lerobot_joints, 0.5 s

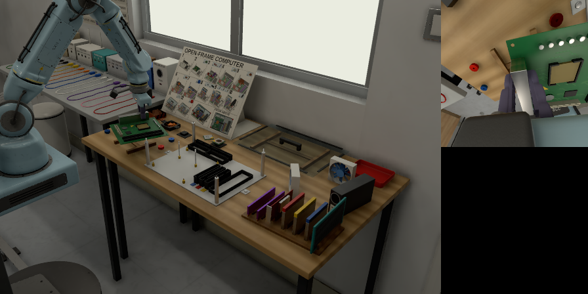R joints 22 32 21 119 -30 38 24, 494 -44 117, 0 0 -100, -36 -93 0, 18. Torso joints 474. Base. Camera -374 -1260 742, 65 61 -46, 68 -73 0
{"j1.pos": 22.2, "j2.pos": 31.6, "j3.pos": 21.0, "j4.pos": 119.0, "j5.pos": -29.8, "j6.pos": 38.1, "j7.pos": 24.3, "grip.pos": 25, "t1.pos": 474.0, "forward.pos": 0.0, "left.pos": 0.0, "turn_left.pos": 0.0}

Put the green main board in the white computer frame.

{"j1.pos": 35.4, "j2.pos": 29.9, "j3.pos": 25.5, "j4.pos": 112.7, "j5.pos": -31.9, "j6.pos": 48.6, "j7.pos": 0.9, "grip.pos": 0, "t1.pos": 473.6, "forward.pos": 0.0, "left.pos": 0.0, "turn_left.pos": 0.0}
